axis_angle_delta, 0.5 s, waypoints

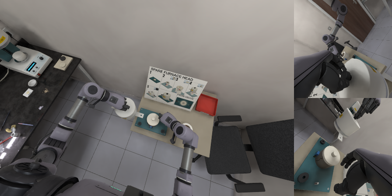R 393 -62 971, 28 -9 -96, 34 94 1, 56, tips 15 11 124, 24 82 126, 5 82 125, -11 40 66, -27 37 59. L 371 226 1087, 27 -18 -95, 22 97 -12, 23, tips 14 -28 124, 22 -66 126, 5 -65 125, -12 -43 55, -28 -40 51. Base. Camera 213 18 1781, 34 11 -93, 31 -95 0

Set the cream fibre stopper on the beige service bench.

right position: 0.0 0.0 0.0; gripper: 5.6; thumb: 0.0 0.0 0.0; index: 0.0 0.0 0.0; middle: 0.0 0.1 0.0; ring: 0.0 0.0 0.0; little: 0.0 0.0 0.0
left position: 0.0 0.0 0.1; gripper: 0.8; thumb: 0.6 -4.0 -1.9; index: -0.2 2.4 -0.9; middle: 0.0 1.9 -0.9; ring: 0.0 0.0 0.0; little: 0.0 0.0 0.0
base: -0.1 -2.3 7.8
